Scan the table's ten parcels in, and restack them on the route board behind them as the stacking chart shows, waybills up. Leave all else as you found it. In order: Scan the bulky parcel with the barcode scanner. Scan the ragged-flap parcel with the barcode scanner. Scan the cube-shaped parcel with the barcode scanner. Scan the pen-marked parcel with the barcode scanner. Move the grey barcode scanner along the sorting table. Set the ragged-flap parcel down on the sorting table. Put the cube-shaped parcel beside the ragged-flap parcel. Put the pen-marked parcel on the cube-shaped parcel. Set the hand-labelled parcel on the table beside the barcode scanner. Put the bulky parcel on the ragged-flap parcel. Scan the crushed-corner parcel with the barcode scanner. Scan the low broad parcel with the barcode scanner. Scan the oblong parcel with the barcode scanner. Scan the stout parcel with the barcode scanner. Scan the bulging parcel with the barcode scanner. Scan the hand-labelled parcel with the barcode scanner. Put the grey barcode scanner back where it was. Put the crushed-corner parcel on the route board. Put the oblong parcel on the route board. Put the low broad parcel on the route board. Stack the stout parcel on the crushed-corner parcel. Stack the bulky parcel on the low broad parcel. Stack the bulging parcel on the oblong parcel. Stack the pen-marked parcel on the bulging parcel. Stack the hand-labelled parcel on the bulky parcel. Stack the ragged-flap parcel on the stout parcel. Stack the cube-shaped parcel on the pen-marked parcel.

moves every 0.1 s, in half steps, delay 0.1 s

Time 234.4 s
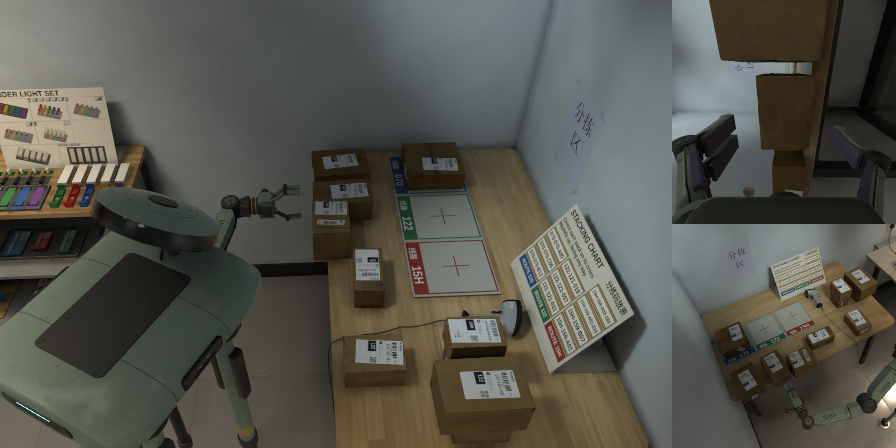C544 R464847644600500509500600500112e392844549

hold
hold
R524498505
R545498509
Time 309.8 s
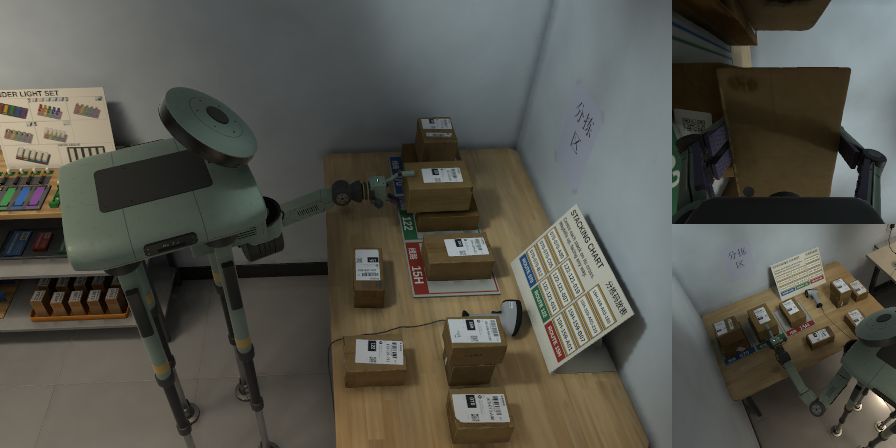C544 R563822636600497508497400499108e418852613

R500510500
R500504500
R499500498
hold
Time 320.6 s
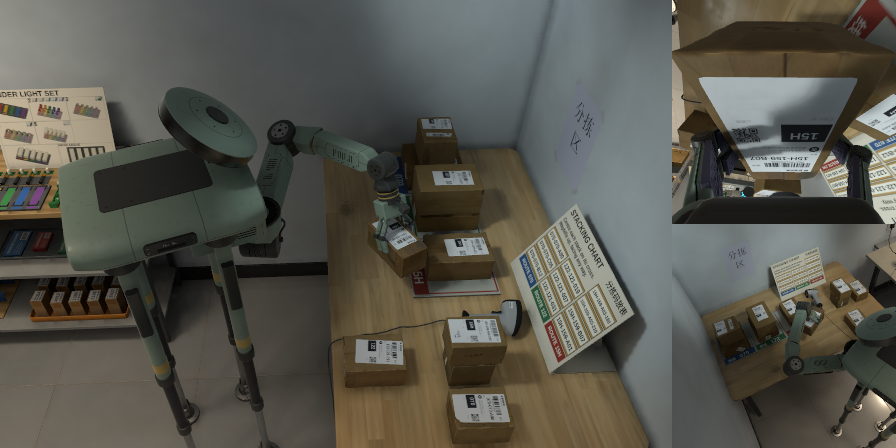C544 R546811560523591465583501556095e457768632

R561490520502464499500e528488490
R563494521502462499500e537498491
R565498520500464500500e539498490
R565498520500464500500e544506490
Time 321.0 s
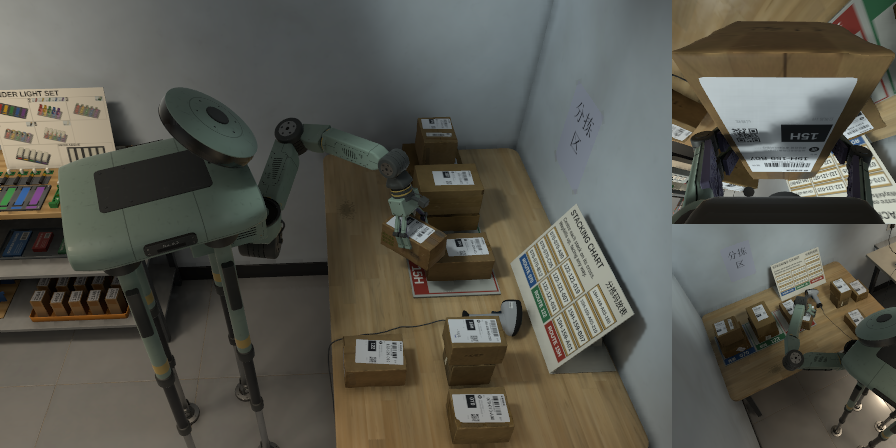C544 R560809564532591473564501577095e464764630

R565498520502464499500e543502488
R562498519501464497500e540492483
R565496520501462497500e546504485
R565498520500462500500e549504481
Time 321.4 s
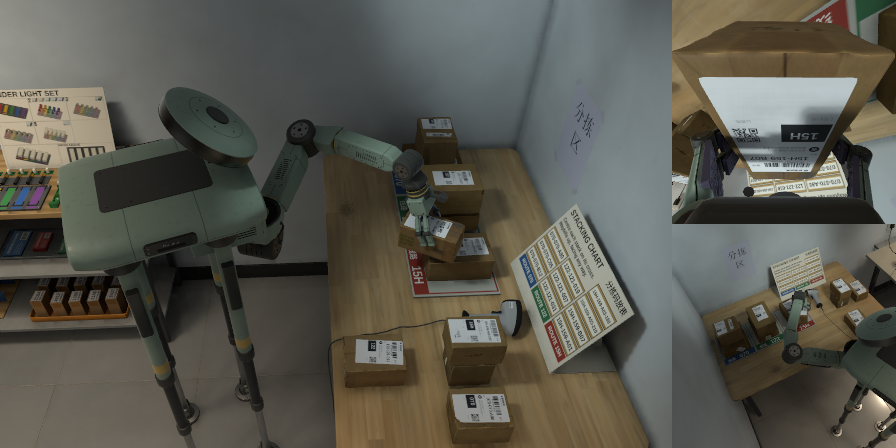C544 R574809568538591483541500591095e473764627

R565500520500464500500e546494476
R562498519502466499500e544490475
R561496520502466499500e549508477
R558498519502466499500e551514476
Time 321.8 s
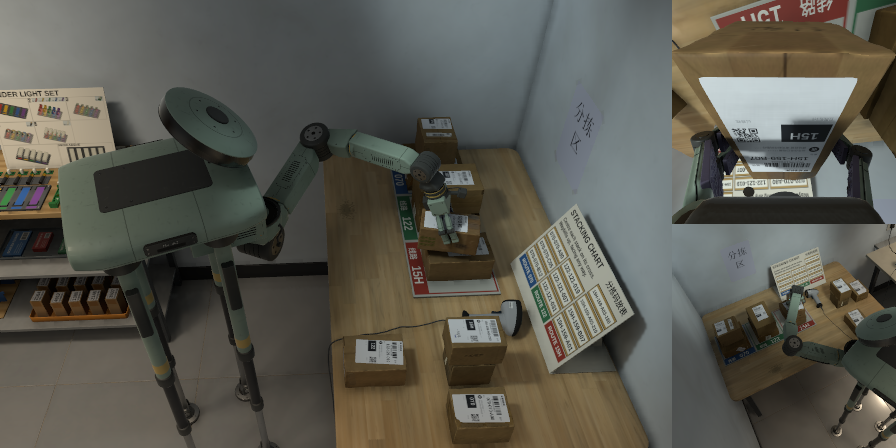C544 R588809573541591494515500599095e484764622

R548500514502472499500
R534498509501480497500
R518496506501490497500
hold
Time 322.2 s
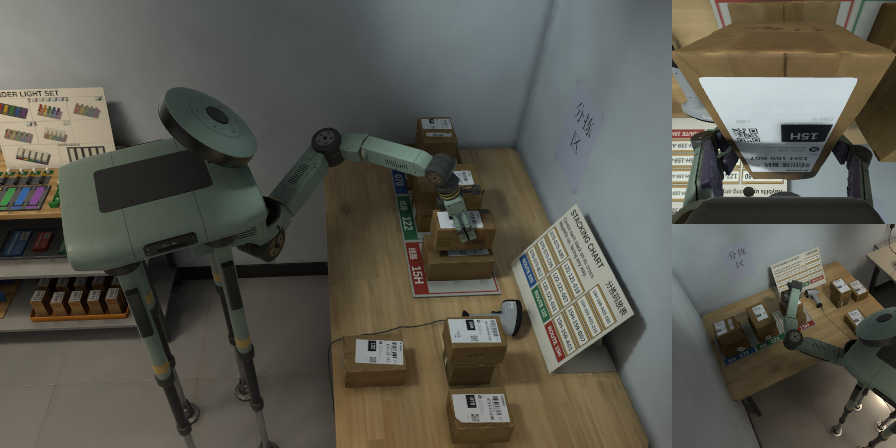C544 R598809575542591502496500600095e492765617

R498498501500500500500
hold
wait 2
R499514498
R499530498
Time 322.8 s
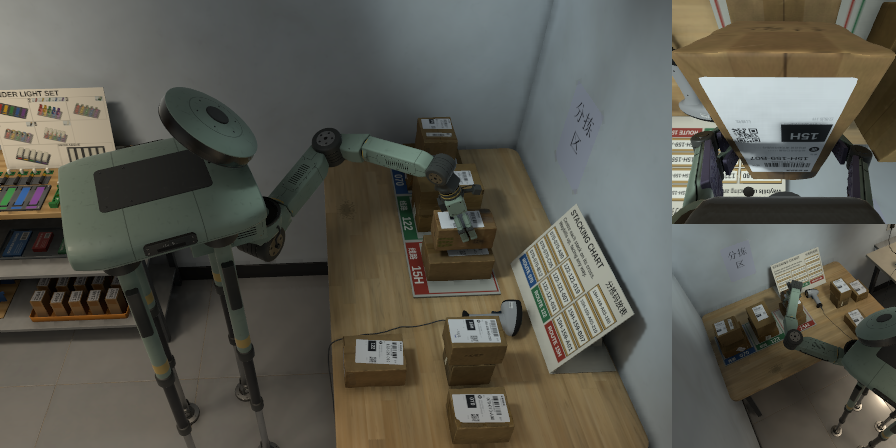C544 R598809575542591502495500600095e493765616

R499534498499500498500
R499522498
R497516499
R500512500
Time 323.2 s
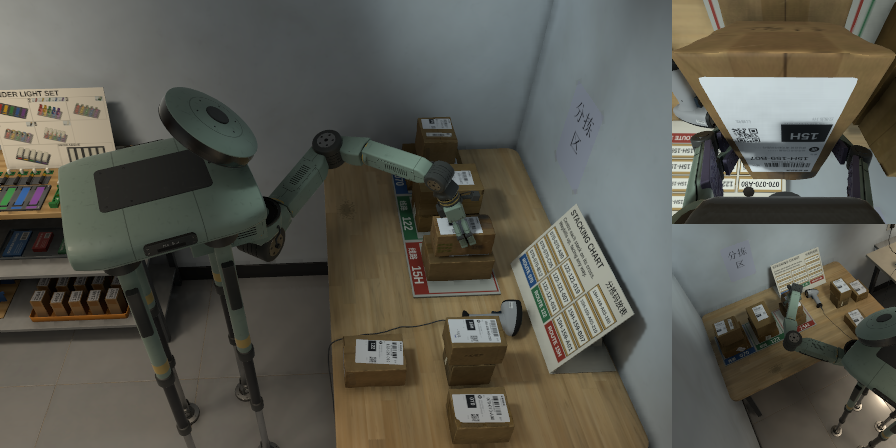C544 R598816575543590502495500600095e493768618

hold
hold
hold
R499500498500500500516
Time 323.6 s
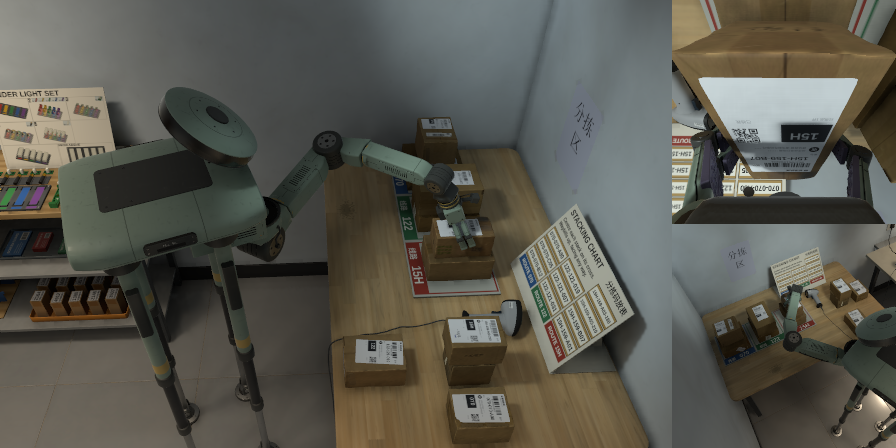C544 R598818575543590502495500600095e493769618

hold
hold
hold
hold
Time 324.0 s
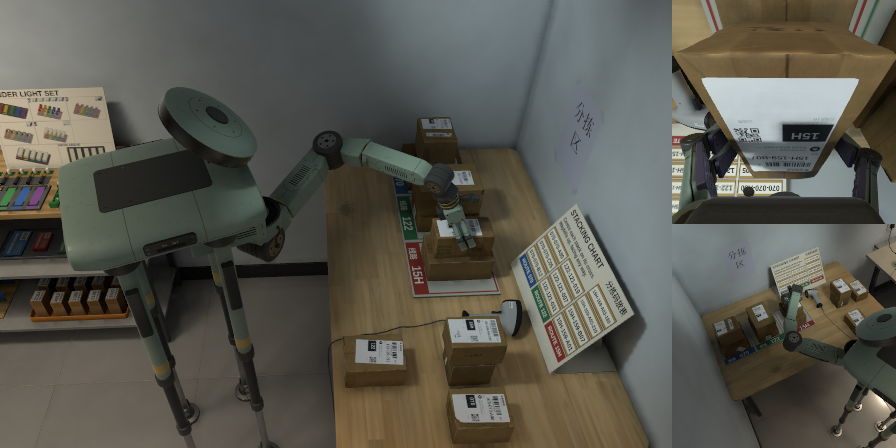C544 R598818575543590502495500600109e493769618

hold
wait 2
R500478500
R500452500
R499434498
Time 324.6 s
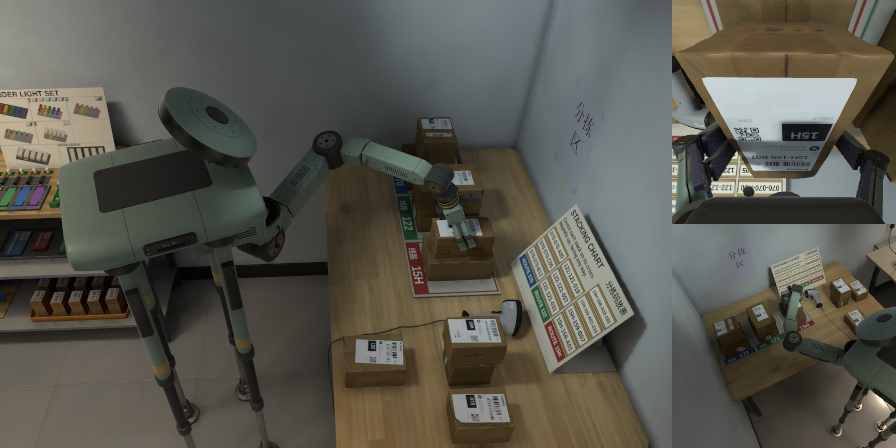C544 R598816575543590502495500600111e493768617

R499432487500500500508
R498448451e523496482
R495472417e534508477
R493490398
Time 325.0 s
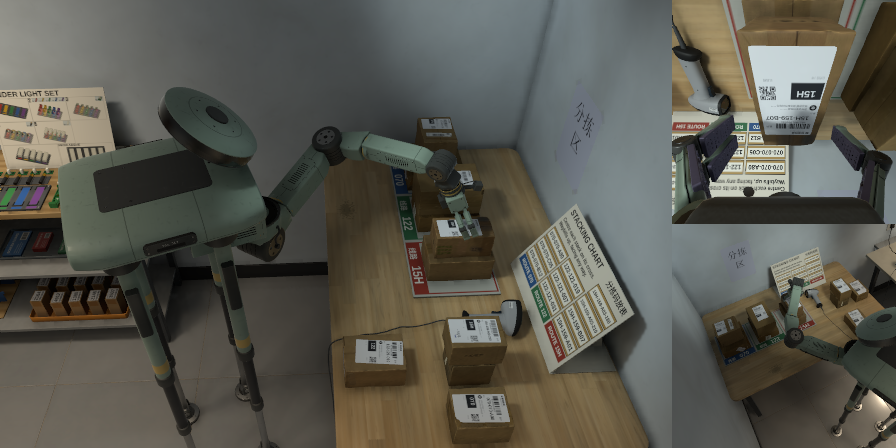C544 R597803570543590502495500600116e495764614

R493494397
R492496395e546508461
R494498394499500498500e549516457
R495500391e546502450
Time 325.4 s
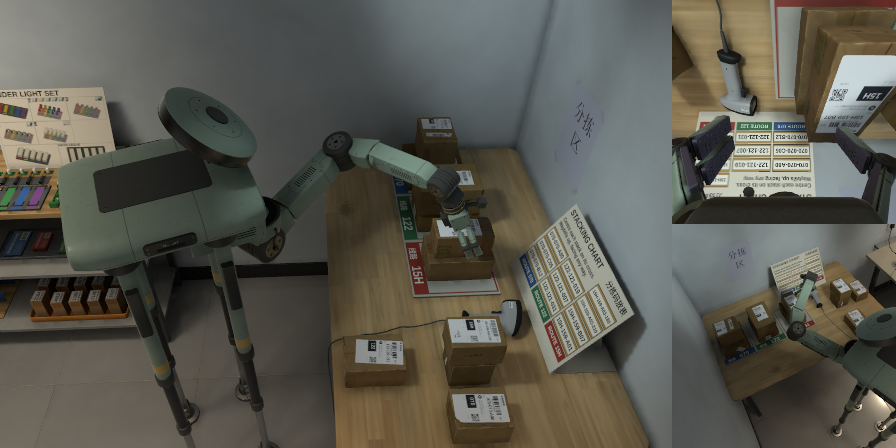C544 R596801548543590502495500600119e504763606

R493496392
R491494393
R493496397499502498500e549514436
R493498397e546520435
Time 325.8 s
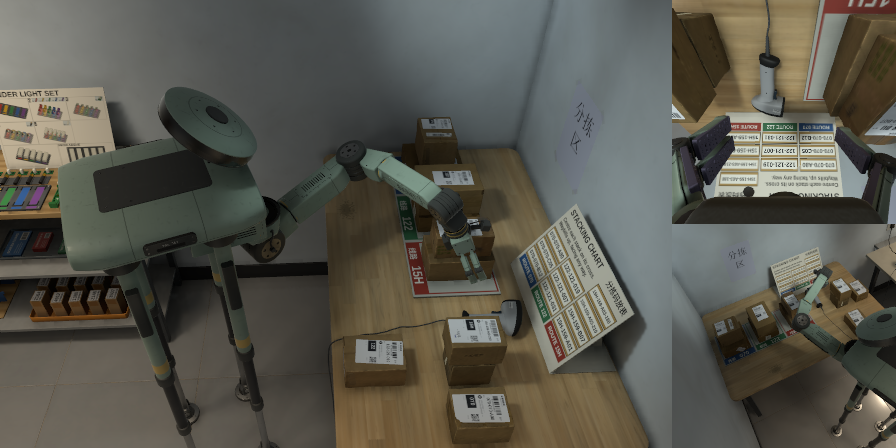C544 R594800525544590502495500600119e513762594

R493498397e540504426
R493496397
R491496393501500497500
R493498397
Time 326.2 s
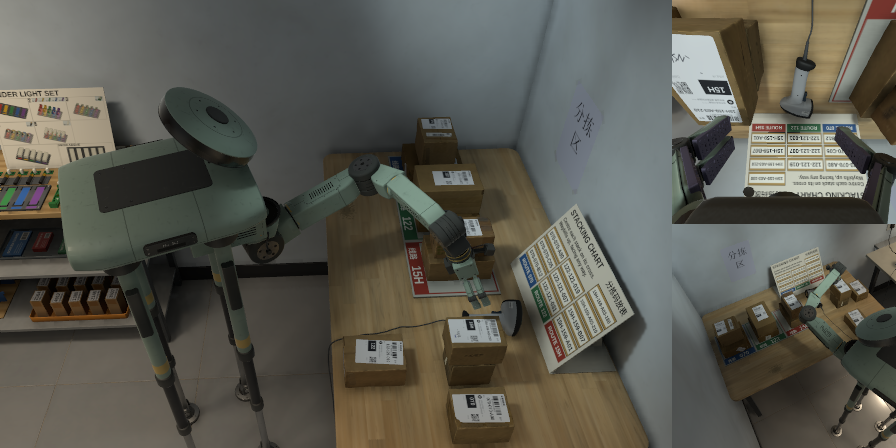C544 R592800502544590501496500600119e522763578

R493496403
R494496420
R495498441
R498498470
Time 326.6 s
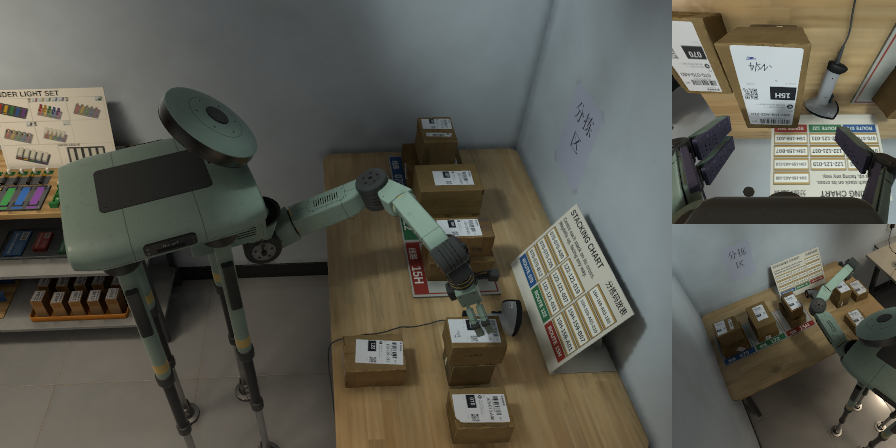C544 R591799480545589502496499600119e526762558

hold
hold
hold
R500528500
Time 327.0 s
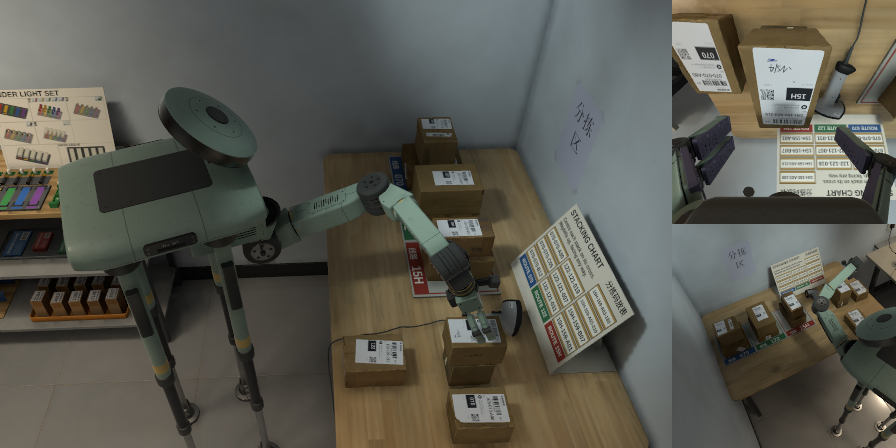C544 R591799478545589502496500600119e526762557

R500554500
R501560502
R501552502
R500544500
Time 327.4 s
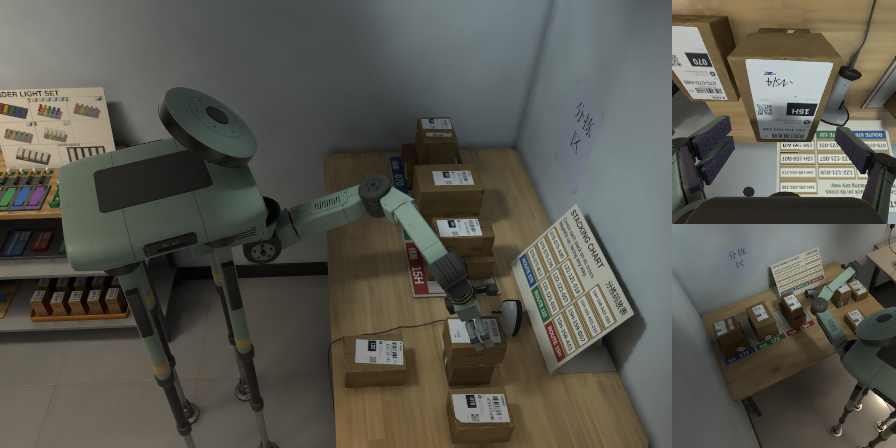C544 R591808478545589502496500600119e528765559

R497538499
R498536501
R500532500
R500520500
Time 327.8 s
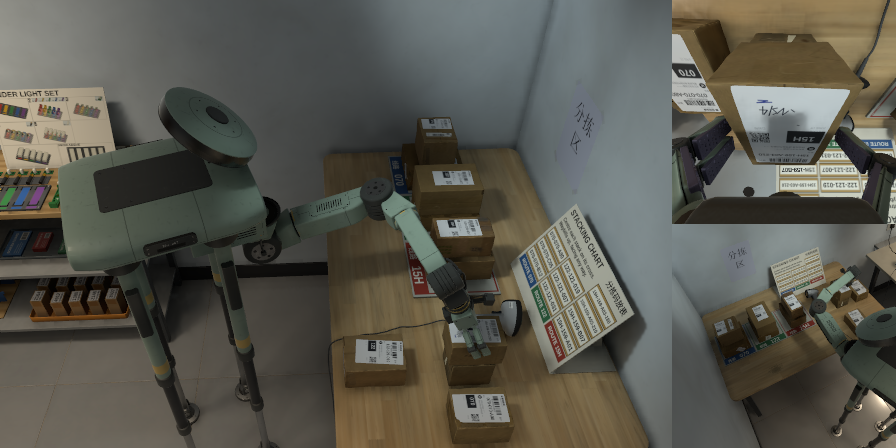C544 R591816478545589502496500600119e529769560

hold
hold
R500500500500500500477
hold
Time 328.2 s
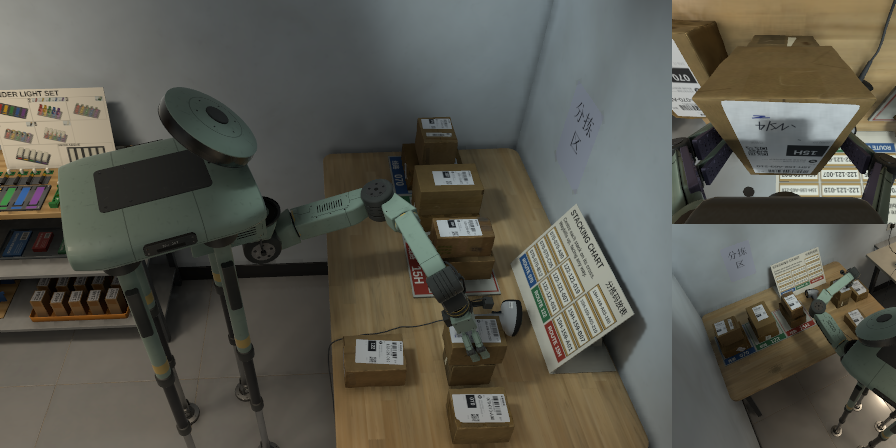C544 R591819478545589502496500600119e529770560

hold
hold
hold
hold
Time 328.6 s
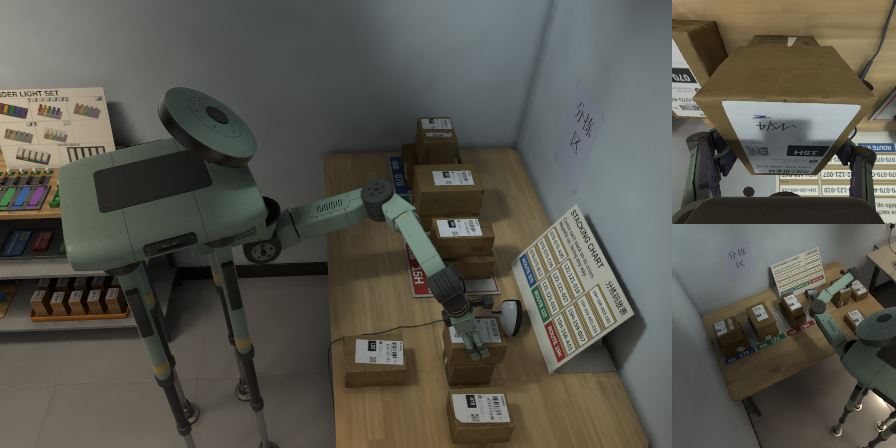C544 R591819478545589502496500600099e529770560

R500500500500500500495
hold
hold
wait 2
R500484500
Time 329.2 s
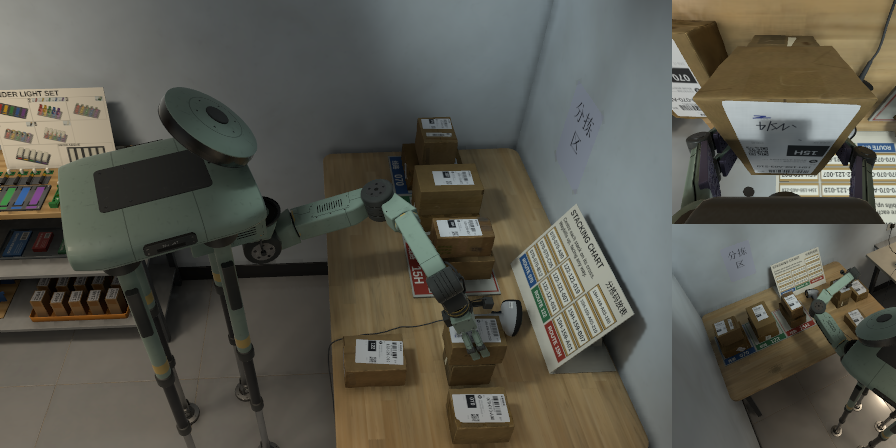C544 R591819478545589502496500600099e529770560

R501464502
R500444511
R501438528
R504448559
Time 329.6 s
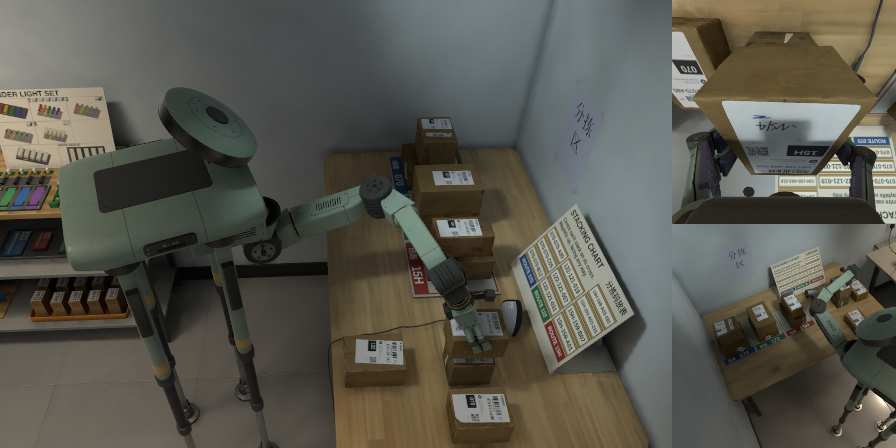C544 R591811479545589502496500600099e528767560

R505464589
R507474603e475500585
R507476602
R507478603
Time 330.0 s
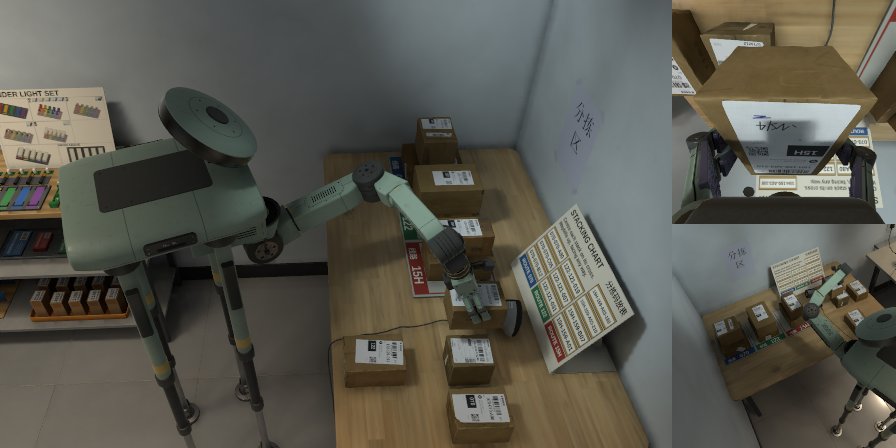C544 R592803501545589502496500600099e522765578

R507478603
R507478602
R507478603
R508478605
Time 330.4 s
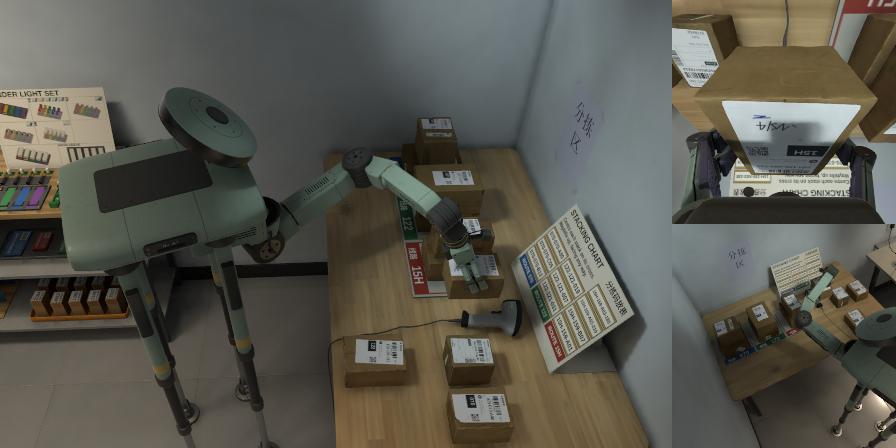C544 R594799521545589502496500600099e516764590

R508478601
R507478602
R507478602
R508476605
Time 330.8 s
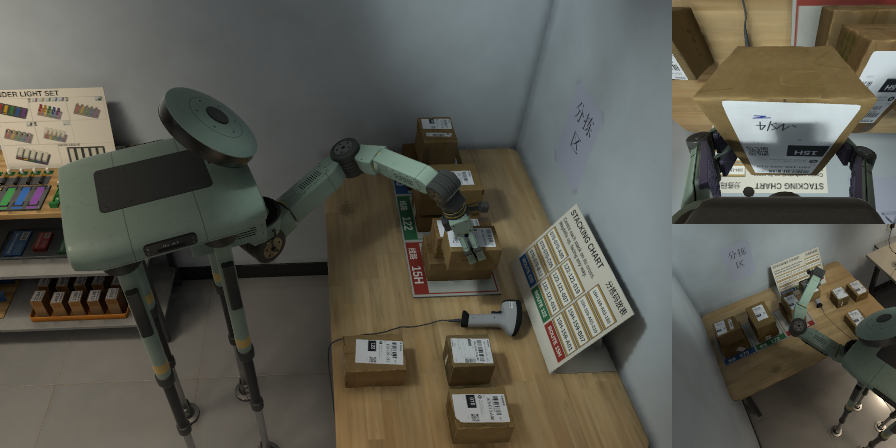C544 R595794543545589502496500600099e508765602

R507476603
R505478598
R506480595
R505484578
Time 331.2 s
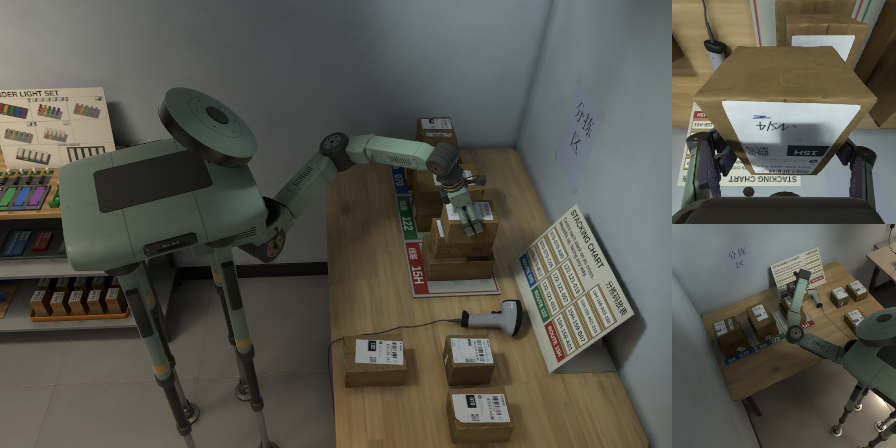C544 R597790565545589502496500600099e500766611

R503488558
R502492530
hold
hold
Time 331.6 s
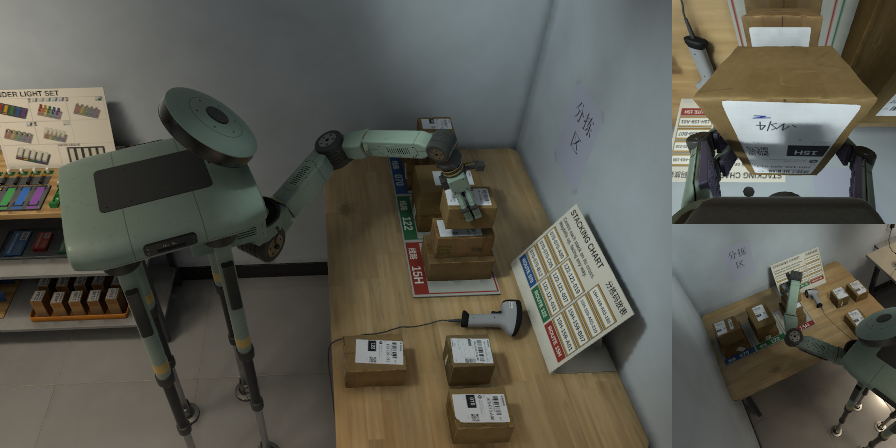C544 R598788576545589502496500600099e496766614

hold
R500516500499498498500e499516507
R499534498497498497500
R500534500
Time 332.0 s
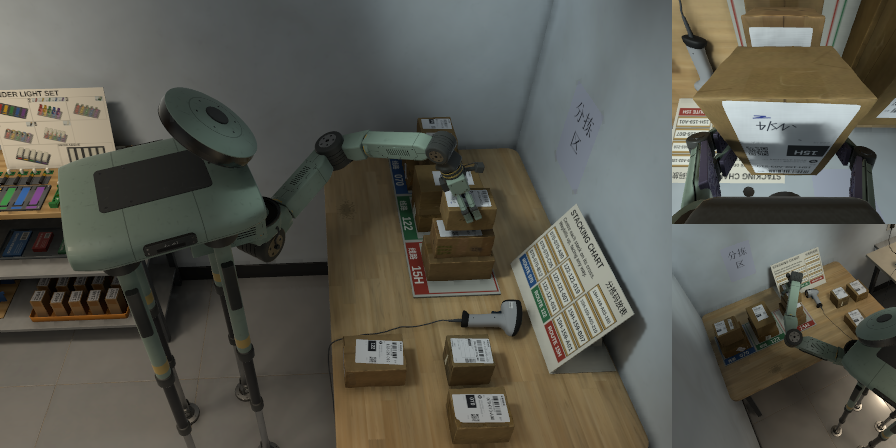C544 R598790575546589502495500600099e496767615

R498524501
R497516499
R500514500
R500508500
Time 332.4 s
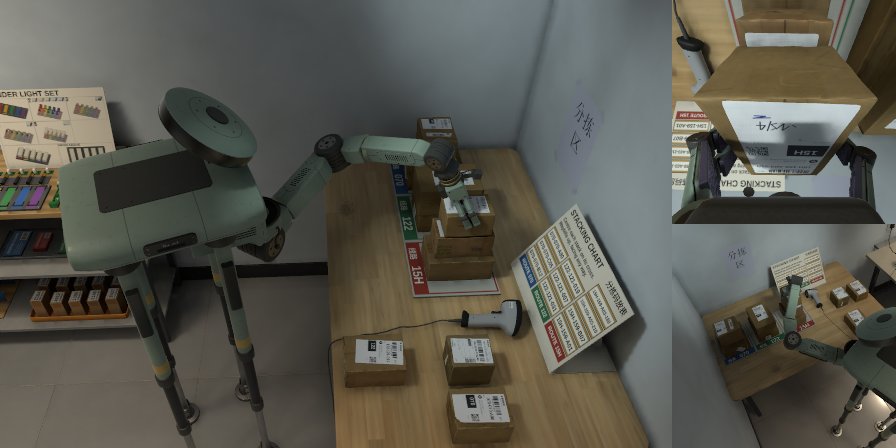C544 R598796575546589501495501600099e495771617

hold
hold
hold
R500502500499500498516
hold
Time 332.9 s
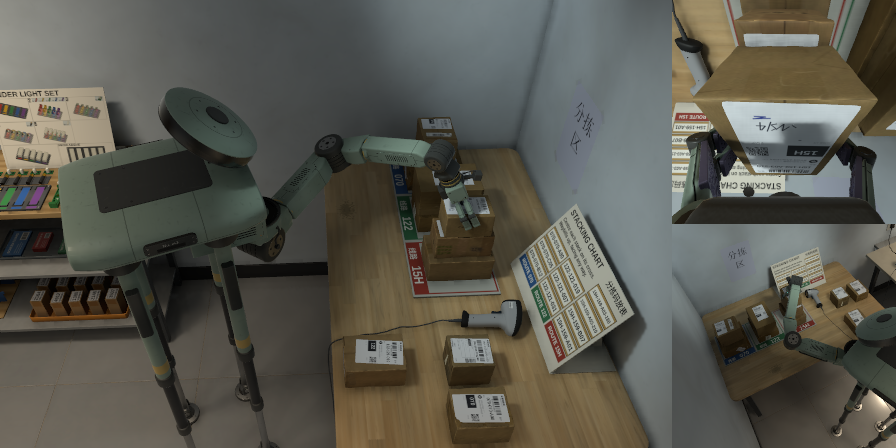C544 R598796575546589502495501600099e495771617

hold
hold
hold
hold
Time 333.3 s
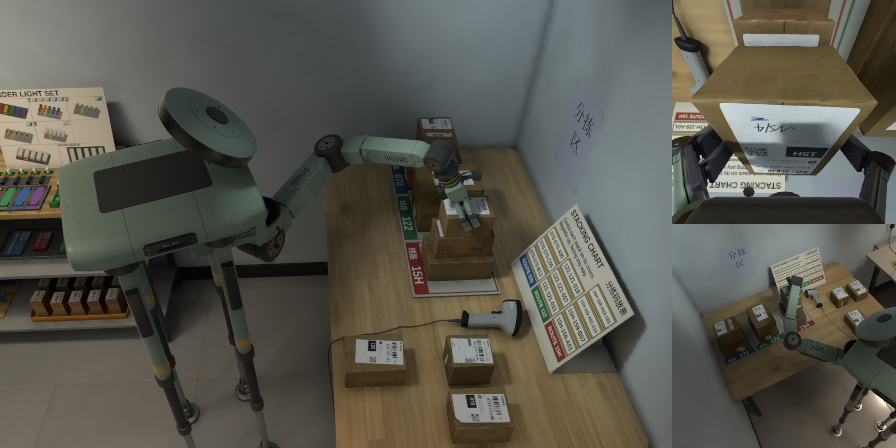C544 R598797575547589501495501600115e495772617

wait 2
R500474500
R500450500
R495432493
R487430484501500502505
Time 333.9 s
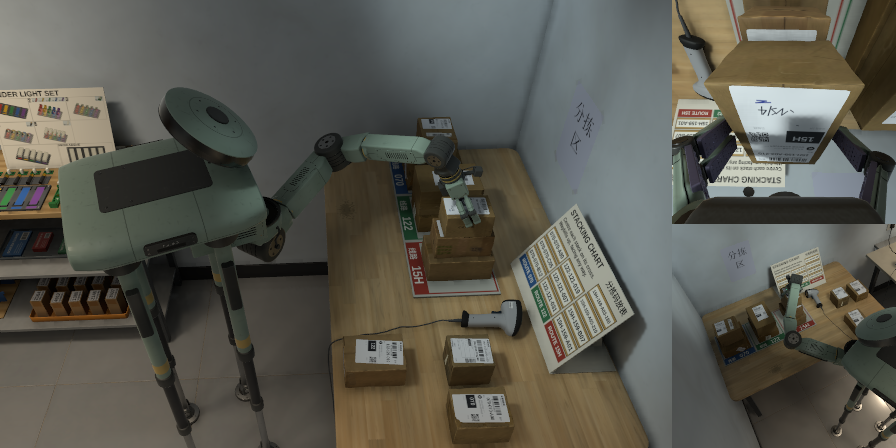C544 R598791575547588501495501600115e495769616

R468450455502500504500
R447480427503500503500
R437494414503500503500
R434498413504500505500e503480488
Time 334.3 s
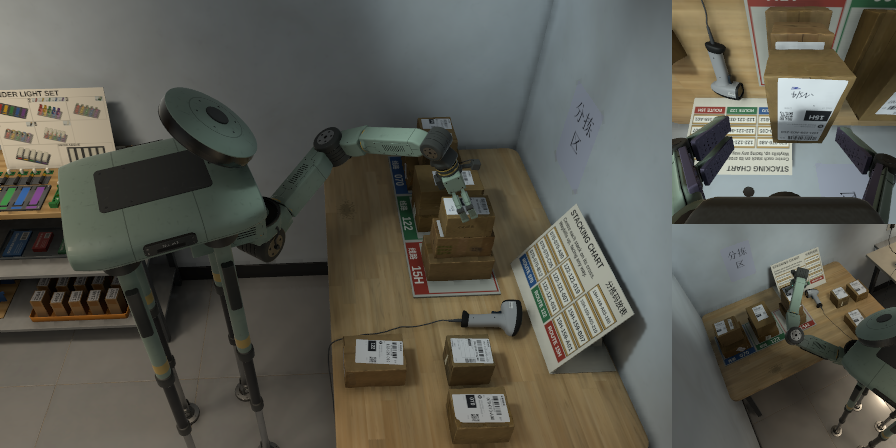C544 R589781564545589503495499600120e495760612

R433500409504500505500
R433502409502500506500
R434502411502500506500
R433500409502500506500
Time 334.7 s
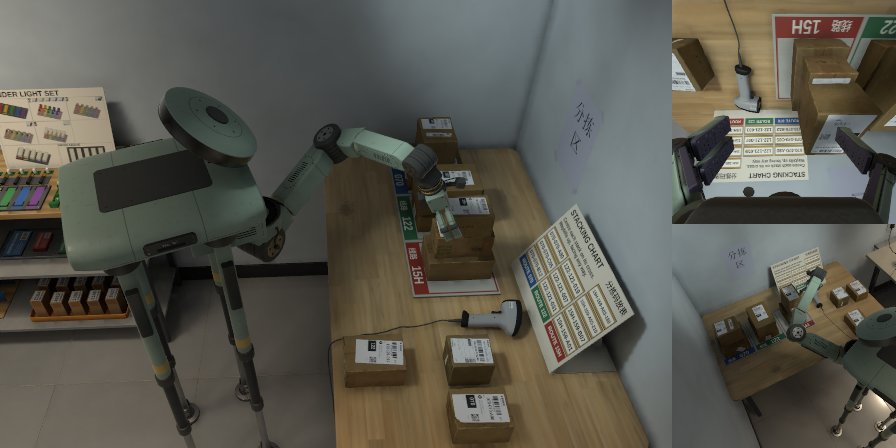C544 R577781547543590505495497600120e496756609

R433500409502500506500e531488461
R433500409503500507500e546502454
R436502412e541490448
R435502410504500505500e528474444
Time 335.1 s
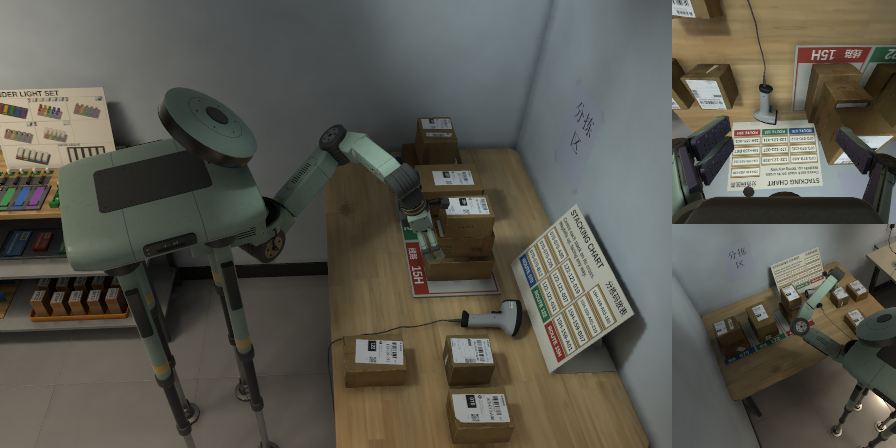C544 R562781528540591507495494600120e502753601

R434510413504500505500e525472441
R438524416502500506500e529482440
R442542420502500506500e548512438
R444558426502500506500e550524439
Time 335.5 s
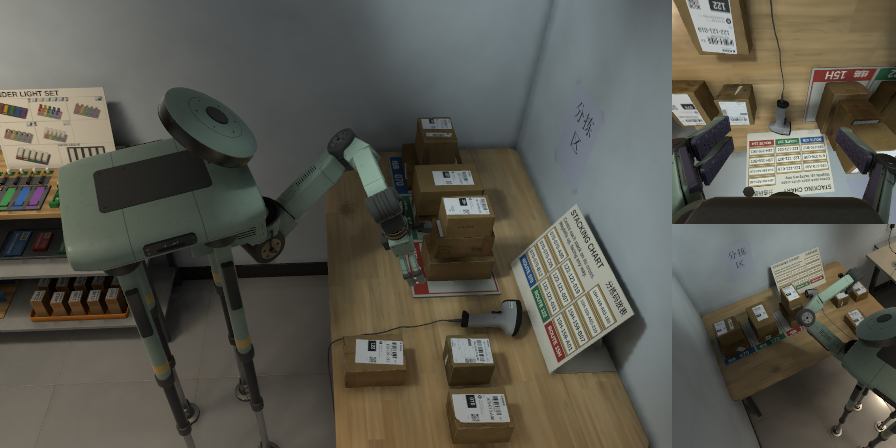C544 R548783509537592510495491599120e508748589

R449572432502500506500e540518441
R454578439504500505500e531510445
R455582441502502506500e529512442
R457582440502502506500e530516437
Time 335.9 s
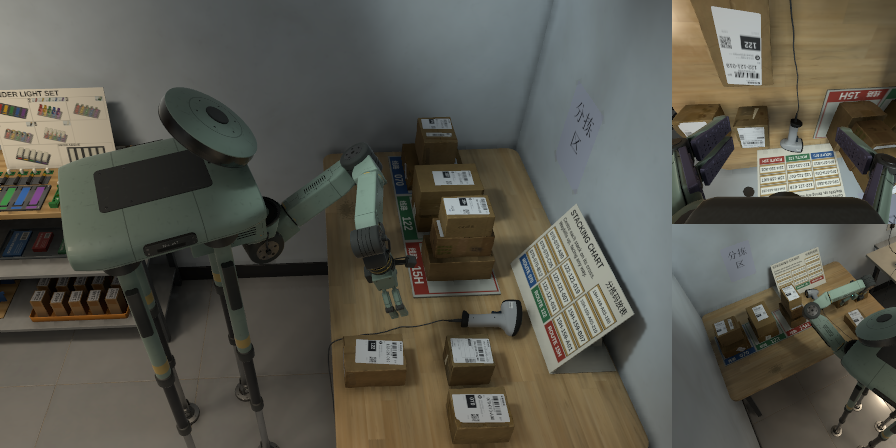C544 R537798494534593514495488599120e517751575

R455582441502500506500e529520431
R458576442502500504500e527522432
R465560454502500504500
R475546467
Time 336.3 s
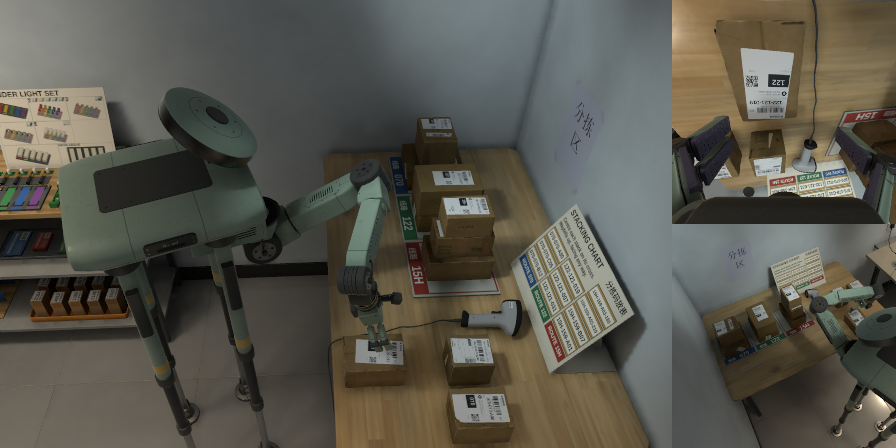C544 R527815481532594516495485599120e523755561

R488524483
hold
hold
R500498500
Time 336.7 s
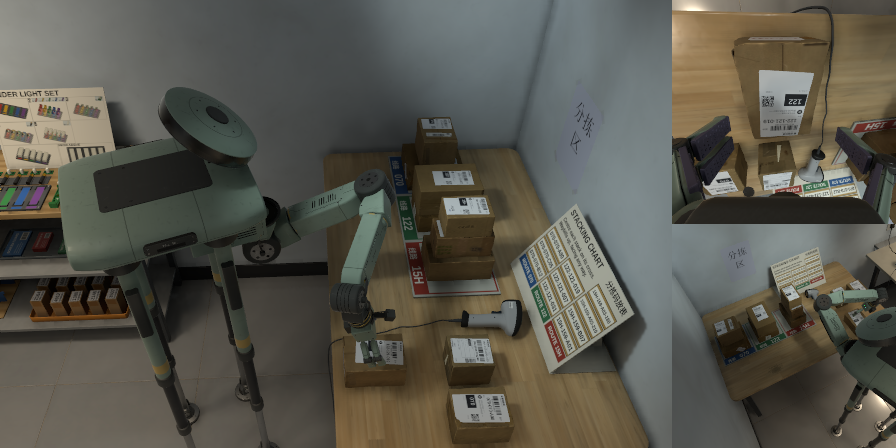C544 R524822477531594517495484599120e525757554

R500502500
R500522500
R500544500
R502548499
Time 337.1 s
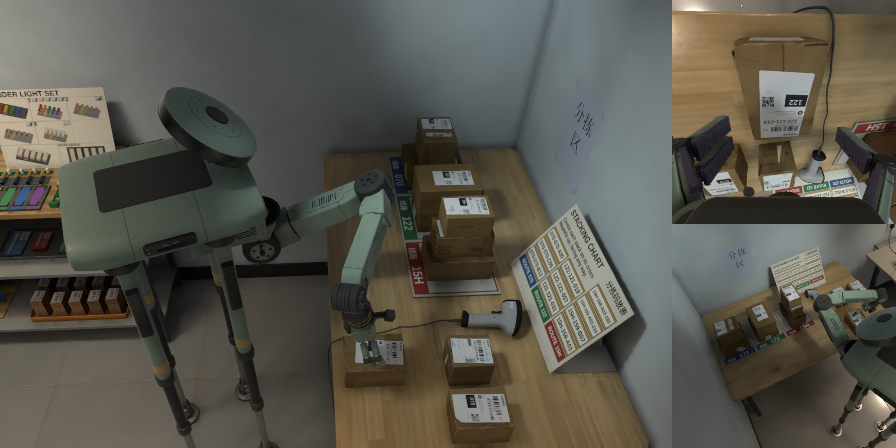C544 R524825477530594516495484599120e526759554

R502542499
R500538500
R498536501
R498526505
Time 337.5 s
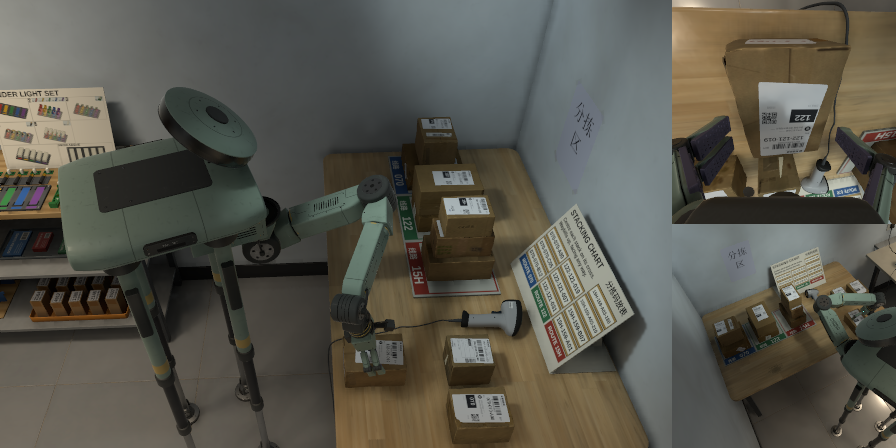C544 R524833477530594516495484599120e527762553

R498512512
R499504513498500501500
R500504511494500501500
R501506506489500500500
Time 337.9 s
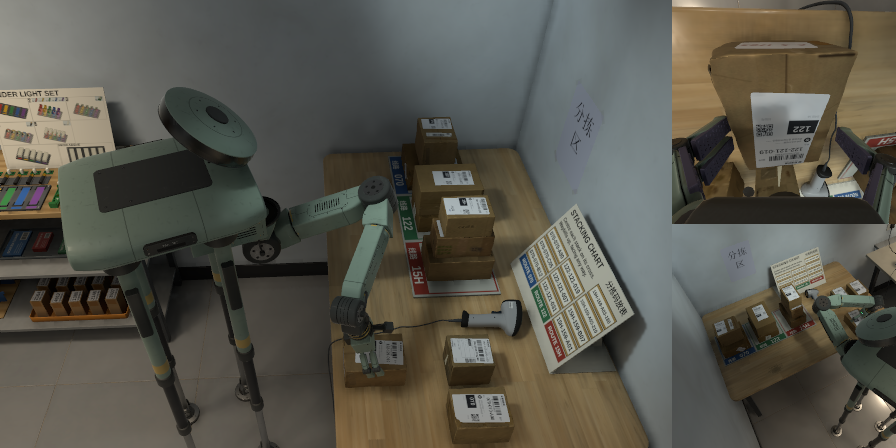C544 R524837479530594516495485599120e527763555

R500508504485500500500
R500510504482500499500
R502510504484500498500
R501516502491500499500
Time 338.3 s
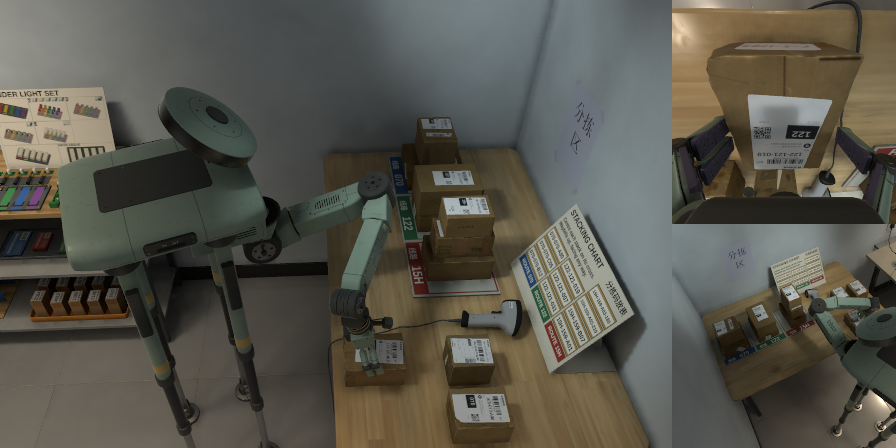C544 R524838480531595505495496600120e527765563

R500524500
R500528500
R500522500
R498512501
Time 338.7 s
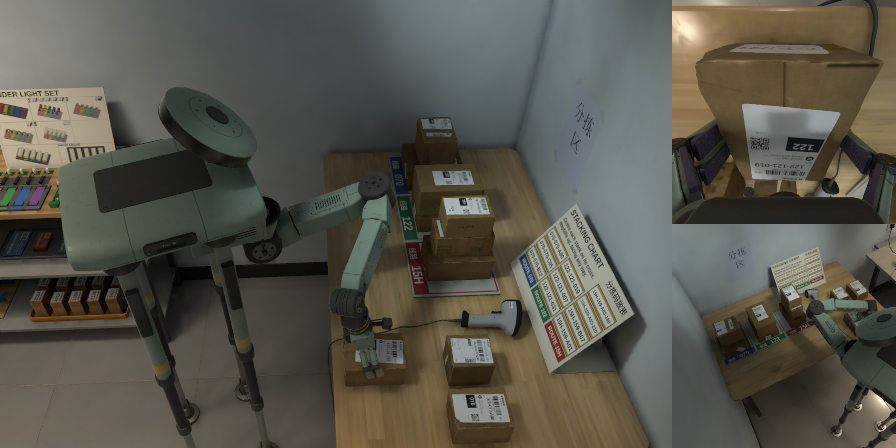C544 R524844480531595502495500600120e528769565

hold
R500502500
R500502500500500500495
hold
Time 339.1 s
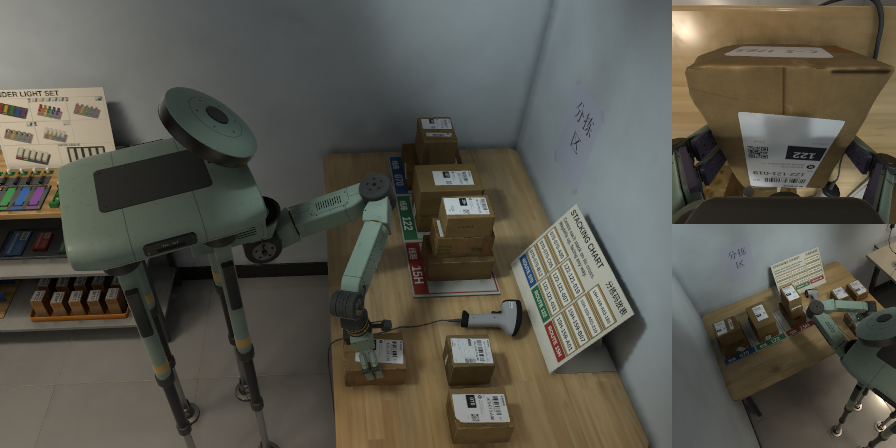C544 R524844480531595502495500600120e528769564

hold
R500500500500500500504
hold
hold
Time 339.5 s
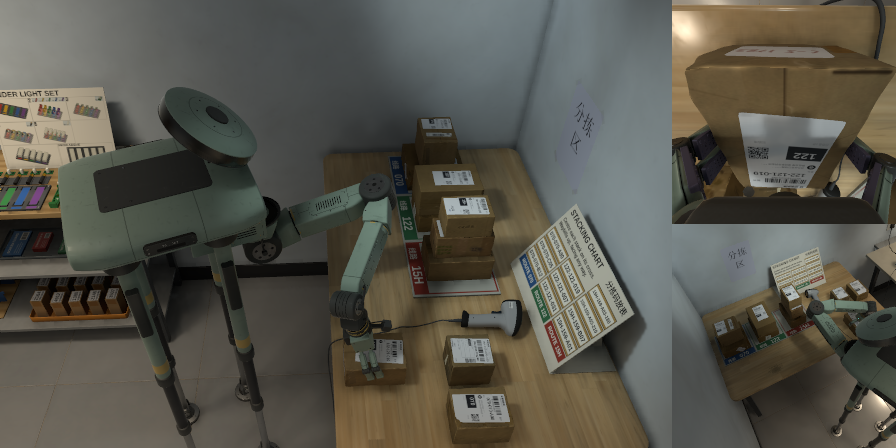C544 R524845480531595501495500600119e528769564

R500482500
R501462502
R502436506
R506418513e484474524
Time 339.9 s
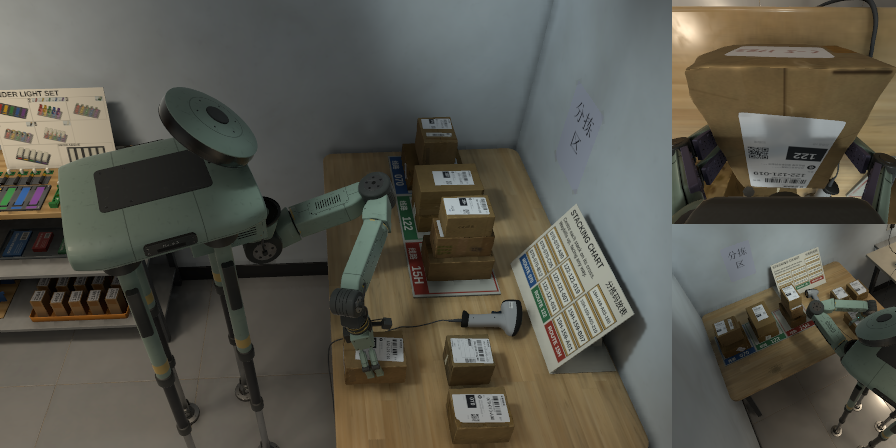C544 R524841480531595501496500600119e527767565

R514402527e489500540
R519400540e486502548
R522400545e478484551
R522398545
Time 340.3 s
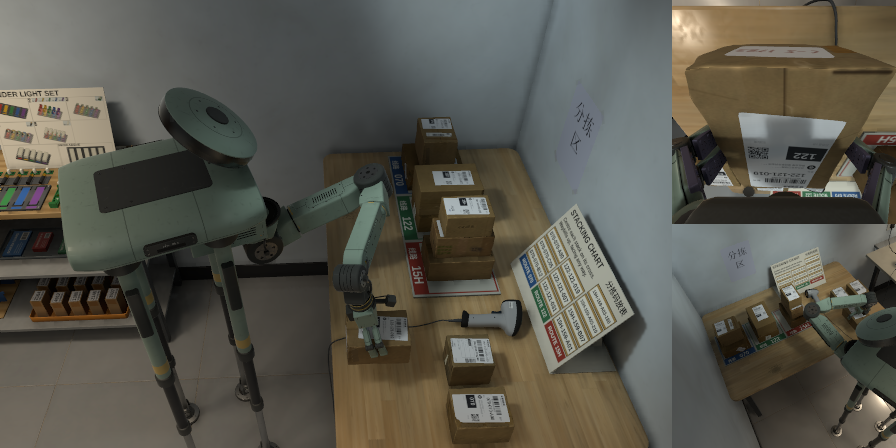C544 R526822485531595501496501600119e524765574

R522398547
R523398549
R522400547
R522398547e463462531
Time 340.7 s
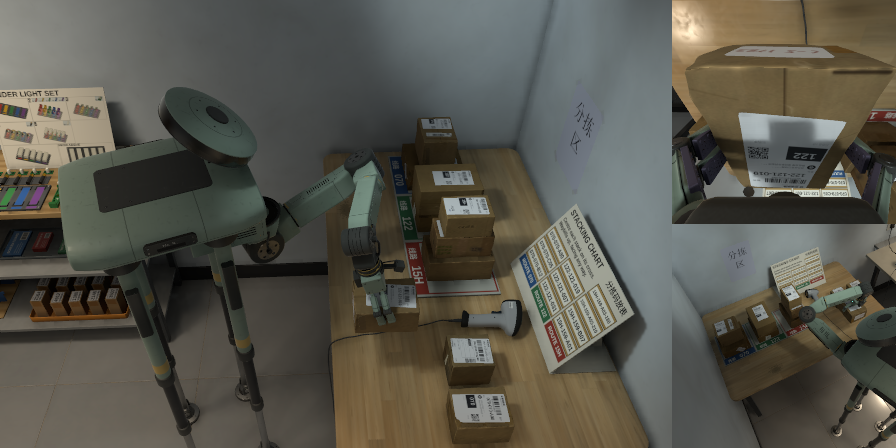C544 R531800495531595501496501600119e517759583

R520398548
R521400550
R526412556
R532424569
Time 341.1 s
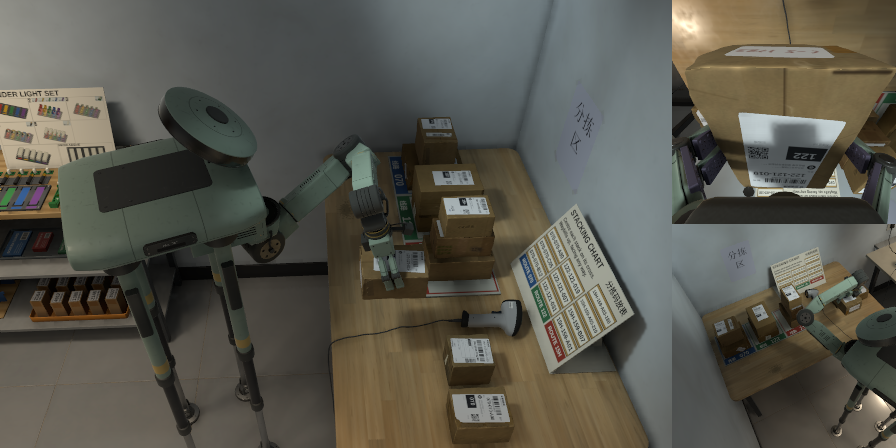C544 R535778506531595501496500600119e510752590

R539448586
R544470597
R545488600e453508557
R544496599e442500557
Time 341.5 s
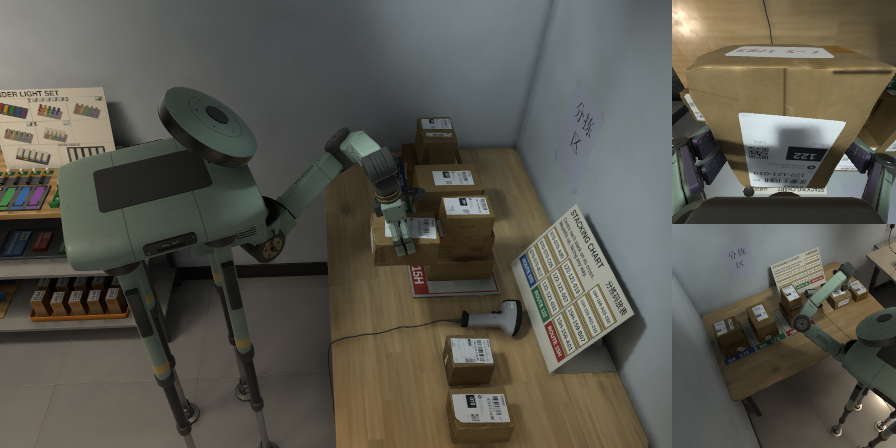C544 R544766524531595501496501600119e504753599

R544498603
R544498603
R547500604e456506539
R545500600e457498531
